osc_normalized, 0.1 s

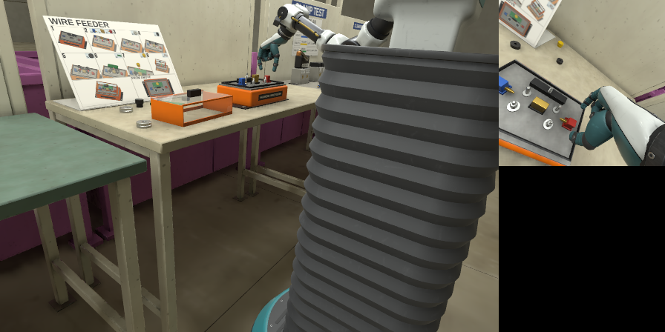R 598 -369 980, 1 0 -100, 100 -3 1, 35, tips 15 13 125, 15 80 126, 7 45 66, -10 40 60, -22 40 54. Base. Camera -151 742 1089, 54 -75 -38, -79 -61 6

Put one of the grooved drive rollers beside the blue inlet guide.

[0.012, -0.014, 0.021, 0.002, 0.000, -0.044, 0.19, 0.000, 0.000, 0.000, 0.000, 0.000, 0.000, 0.000, 0.000, 0.010, 0.001, 0.007, 0.018, 0.001, -0.003, 0.006, 0.000, 0.000, 0.000]
